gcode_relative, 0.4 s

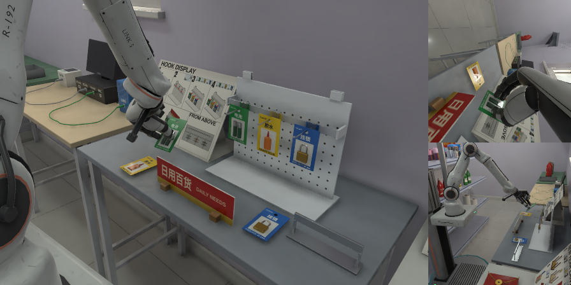R 645 292 136, 67 -5 -74, 4 100 -3, 27, tips 21 44 176, 33 91 177, 9 94 178, -15 61 80, -32 59 73. Base. Camera -4 -363 542, 73 53 -43, 59 -81 1

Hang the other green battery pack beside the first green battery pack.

G91 G1 X-2.7 Y-61.0 Z10.0 A-0.4 B-14.0 C-1.4 S12.3
